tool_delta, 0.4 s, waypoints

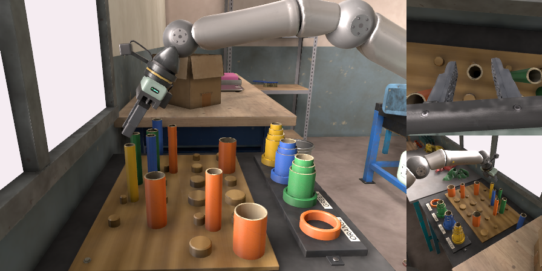R -165 183 644, -53 84 -12, -22 0 98, 43. Base. Camera 363, 0 30 95, 100 0 0

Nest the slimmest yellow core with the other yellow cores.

R479500532500500500500 B500500500
